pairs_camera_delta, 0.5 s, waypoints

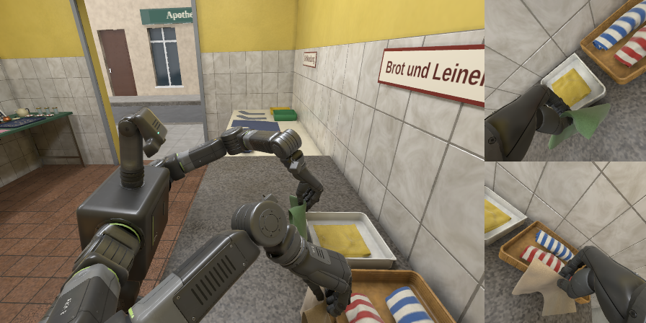R 162 256 459, 17 90 39, 98 -13 -13, 0, tips 16 36 124, 21 51 126, 5 50 125, -13 47 122, -27 49 109. L 202 146 772, -15 90 41, -99 -16 -2, 0, tips 15 -38 125, 22 -52 126, 4 -52 126, -13 -47 122, -27 -49 109. Base. Camera 604, -3 -91 -41

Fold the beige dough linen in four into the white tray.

R: position x=+0 y=+0 z=+0 thumb thumb_x=+4 thumb_y=+35 thumb_z=-18 index index_x=-2 index_y=-22 index_z=-10 middle middle_x=+0 middle_y=-10 middle_z=-5 ring ring_x=+0 ring_y=+0 ring_z=+0 little little_x=+0 little_y=+0 little_z=+0 | L: position x=+43 y=+26 z=+9 rotation rx=+0.1 ry=-0.5 rz=+1.0 grip=+1 thumb thumb_x=+5 thumb_y=-36 thumb_z=-19 index index_x=-2 index_y=+21 index_z=-10 middle middle_x=+1 middle_y=+10 middle_z=-6 ring ring_x=+0 ring_y=+1 ring_z=+0 little little_x=+0 little_y=+0 little_z=+0 | base forward=+0 left=+0 turn_left=+0.0
